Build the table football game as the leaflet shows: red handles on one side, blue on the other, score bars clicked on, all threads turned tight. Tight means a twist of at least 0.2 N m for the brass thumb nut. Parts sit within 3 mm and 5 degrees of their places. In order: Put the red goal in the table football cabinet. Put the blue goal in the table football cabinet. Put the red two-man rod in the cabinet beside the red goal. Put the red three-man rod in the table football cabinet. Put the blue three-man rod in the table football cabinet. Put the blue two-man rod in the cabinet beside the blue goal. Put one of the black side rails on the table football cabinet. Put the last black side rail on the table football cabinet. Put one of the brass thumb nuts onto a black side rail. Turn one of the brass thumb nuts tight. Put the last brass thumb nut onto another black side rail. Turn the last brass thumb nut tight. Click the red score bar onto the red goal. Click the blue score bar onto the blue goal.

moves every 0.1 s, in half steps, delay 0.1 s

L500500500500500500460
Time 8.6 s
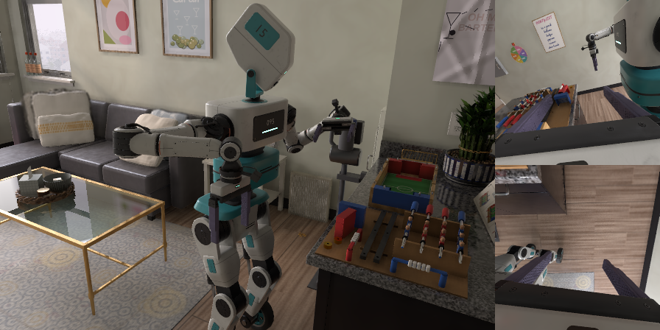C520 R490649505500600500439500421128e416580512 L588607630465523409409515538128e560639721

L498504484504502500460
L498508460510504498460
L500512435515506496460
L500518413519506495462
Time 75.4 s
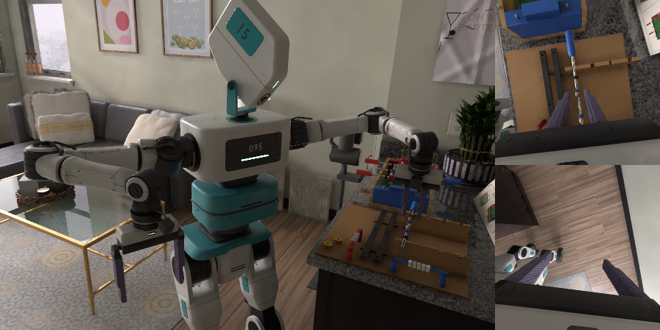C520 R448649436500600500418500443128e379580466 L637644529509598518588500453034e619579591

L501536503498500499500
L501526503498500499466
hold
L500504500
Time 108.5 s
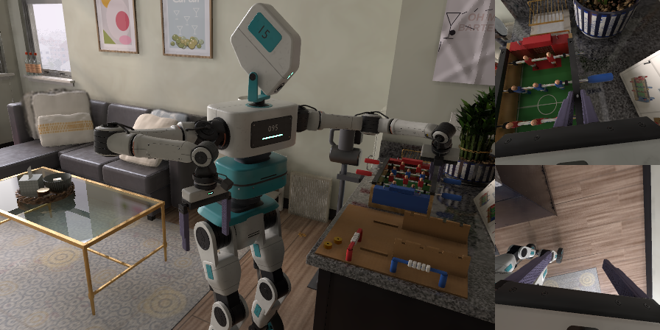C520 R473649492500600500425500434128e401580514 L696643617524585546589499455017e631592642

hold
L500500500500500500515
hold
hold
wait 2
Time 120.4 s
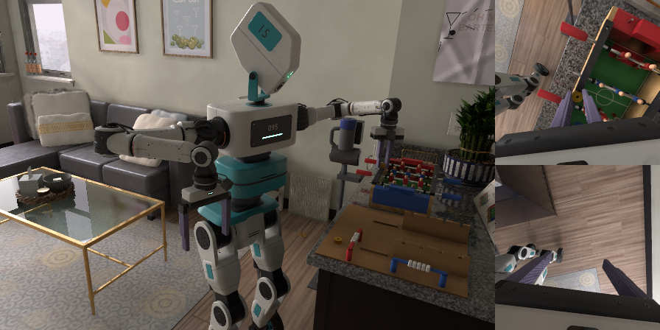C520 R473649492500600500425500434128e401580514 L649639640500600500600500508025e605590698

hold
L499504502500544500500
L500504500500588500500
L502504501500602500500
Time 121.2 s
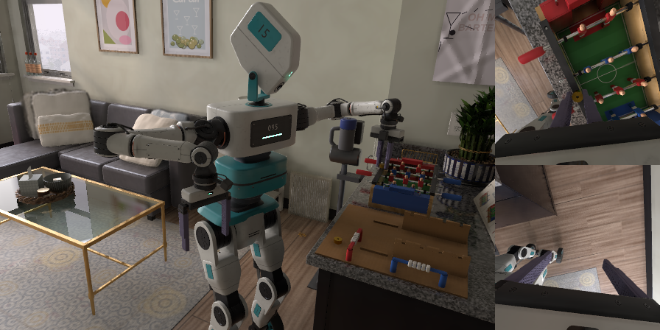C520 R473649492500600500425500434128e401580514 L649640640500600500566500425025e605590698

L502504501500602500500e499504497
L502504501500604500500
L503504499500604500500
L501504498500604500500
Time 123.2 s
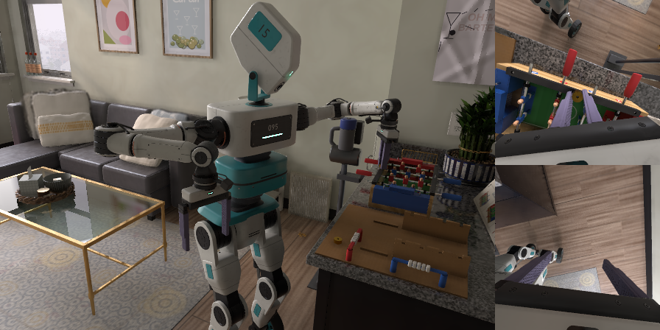C520 R473649492500600500425500434128e401580514 L649640640500600500509500600025e605590698

L498502499500598500500
L498502499500560500500
L498502499500520500500
hold
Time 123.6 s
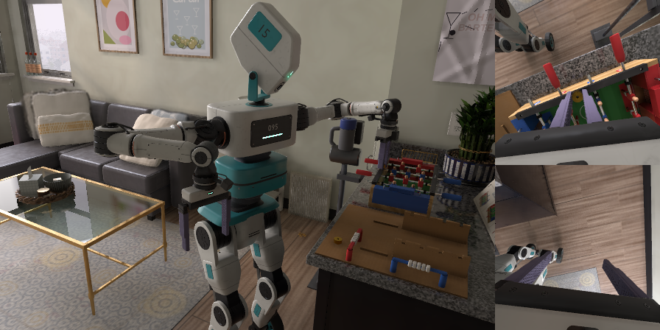C520 R473649492500600500425500434128e401580514 L649640640500600500568500573025e605590698

hold
L500502500500500500510
hold
hold
hold
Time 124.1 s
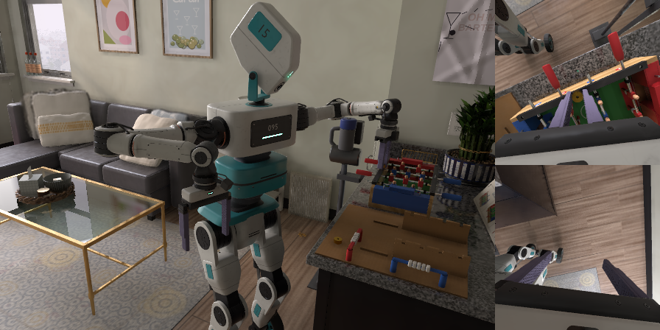C520 R473649492500600500425500434128e401580514 L649640640500600500568500573036e605590698

L498500499500476500500
L498500499500432500500
L500500500500404500500e499506497
L500500500500396500500
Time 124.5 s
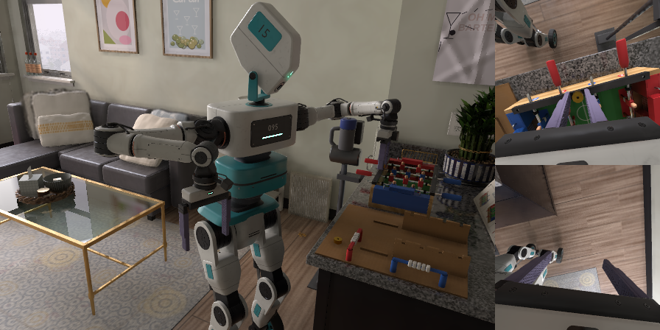C520 R473649492500600500425500434128e401580514 L648640640500600500540500592035e605590699

L502498501500394500500
L500500500500392500500
L500500500500392500500
L500500500500394500500e498506499
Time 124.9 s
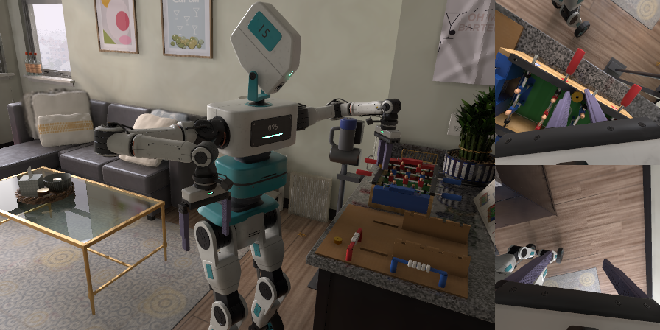C520 R473649492500600500425500434128e401580514 L648640640500600500460500592035e605589698

L501500498500394500500
L501500498500394500500
L500500500500394500500
L500500500498394499500
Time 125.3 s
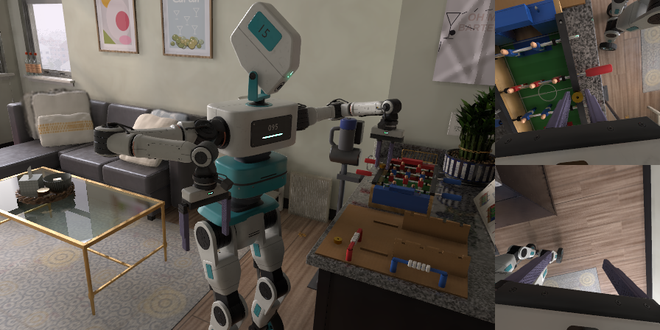C520 R473649492500600500425500434128e401580514 L649640640500600500409499542035e605590698

L500500500500394500500
L500500500500394500500e498504499
L500500500500394500500
L500500500501394498500
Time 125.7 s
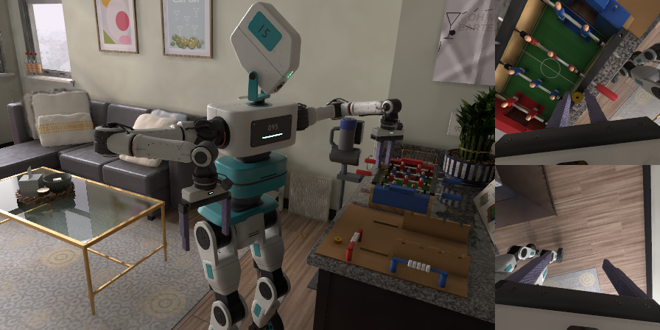C520 R473649492500600500425500434128e401580514 L649640640500600500407500463035e605590698

L500500500500392500500
L500498500500392500500
L500500500500394500500e498504499
L500500500500394500500
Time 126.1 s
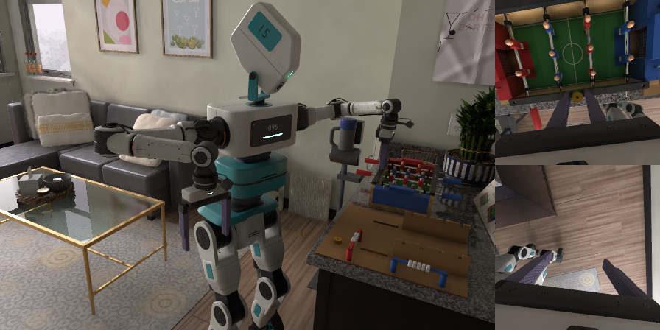C520 R473649492500600500425500434128e401580514 L649640640500600500465500406035e605589698

L500500500500394500500
L500500500500394500500
L500500500500394500500e499504497
L500500500500394500500
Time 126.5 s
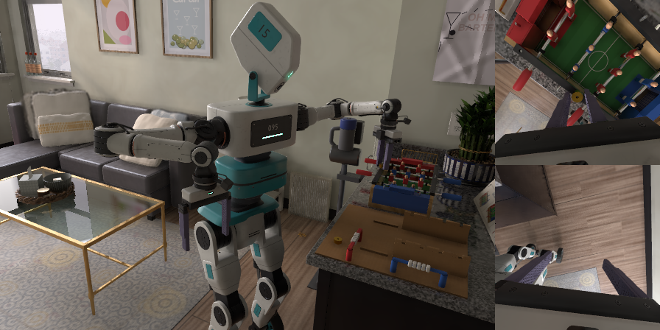C520 R473649492500600500425500434128e401580514 L649640640500600500553500415035e605590699

L500500500500394500500
L500500500502394501500
L500500500500394500500
L500500500500392500500e498504499
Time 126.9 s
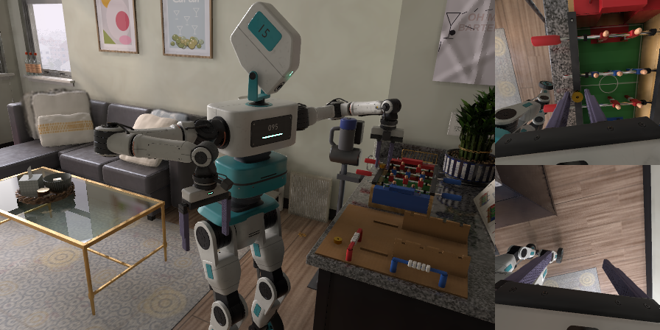C520 R473649492500600500425500434128e401580514 L649640640500600500598500481035e605589699

L500500500500418500500
L500500500500462500500
hold
hold
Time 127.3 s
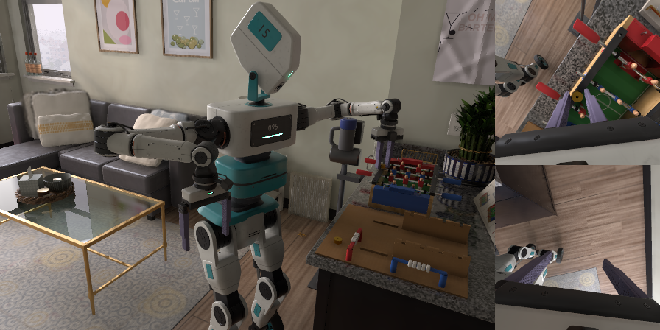C520 R473649492500600500425500434128e401580514 L649640640500600500596500529035e605590699

L500500500500500500465
hold
hold
hold
hold
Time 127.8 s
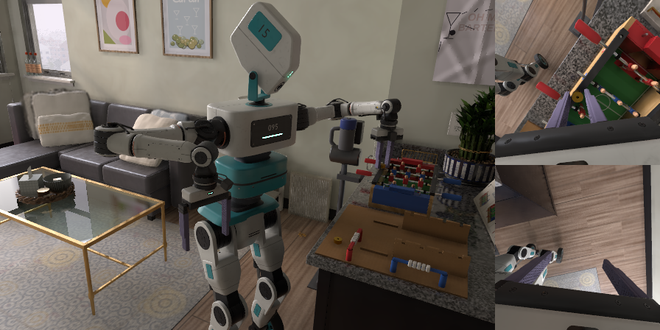C520 R473649492500600500425500434128e401580514 L649640640500600500596500529027e605590699

hold
L500500500500526500500
L500500500500570500500
L500500500500598500500
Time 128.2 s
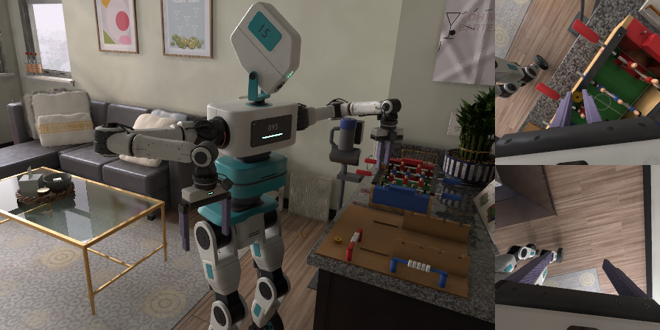C520 R473649492500600500425500434128e401580514 L649640640500600500598500521025e605590699

L500500500500604500500
L500500500500606500500e501504498
L500500500500606500500
L500500500500606500500
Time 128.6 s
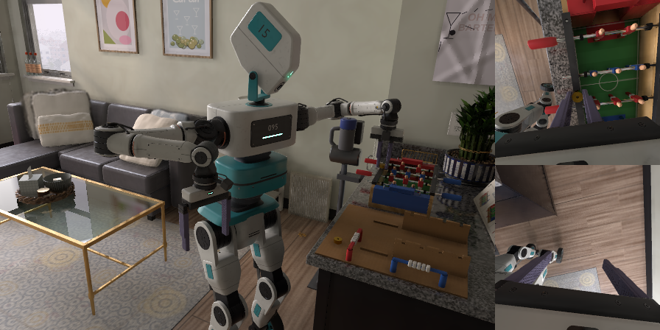C520 R473649492500600500425500434128e401580514 L649640640500600500578500438025e605590699

L500500500500606500500
L500500500500608500500
Re498500499 L500500500500608500500e503506497
L500500500500606500500
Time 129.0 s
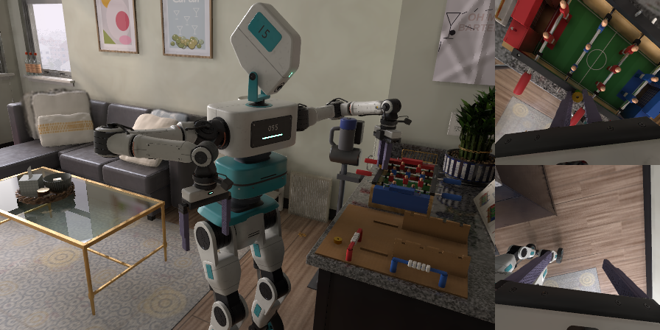C520 R473649492500600500425500434128e401580514 L649640640500600500508500400025e605590699

L500500500500606500500
L500500500500606500500
L500500500500606500500
L500500500500606500500
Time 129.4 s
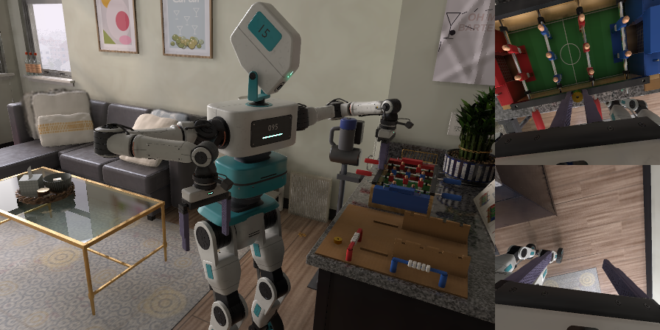C520 R473649492500600500425500434128e401580514 L649640640500600500440500420025e605590699

L500500500500608500500e501504498
L500500500500608500500
L500500500500606500500
L500500500500606500500
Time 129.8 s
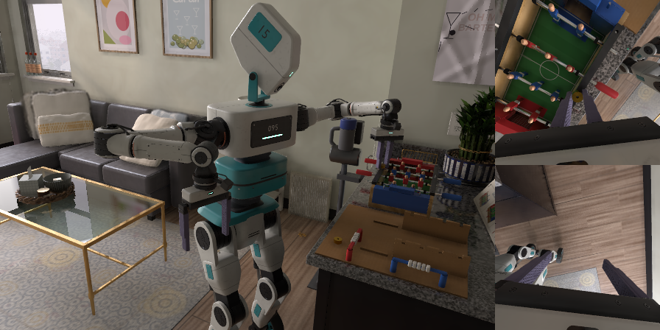C520 R473649492500600500425500434128e401581514 L649640640500600500401500490025e605590698

L500500500500606500500
Re501500498 L500500500500606500500e501506498
L500500500500608500500
L500500500500608500500
